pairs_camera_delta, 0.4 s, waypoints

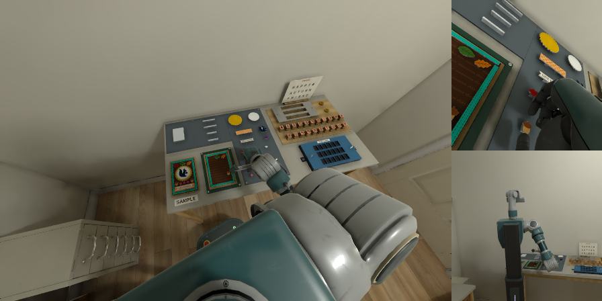R 98 59 712, -1 48 88, -15 -87 47, 15, tips 17 26 106, 17 68 108, 6 43 74, -10 40 66, -22 39 59. Base. Head -28 60. Camera 666, 0 -49 -87

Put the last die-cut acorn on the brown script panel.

position x=+8 y=+0 z=+13 rotation rx=+1.1 ry=+0.4 rz=+0.1 grip=+1 thumb thumb_x=+0 thumb_y=+0 thumb_z=+0 index index_x=+0 index_y=+0 index_z=+0 middle middle_x=+0 middle_y=+0 middle_z=+0 ring ring_x=+0 ring_y=+0 ring_z=+0 little little_x=+0 little_y=+0 little_z=+0 | base forward=+0 left=+0 turn_left=+0.0
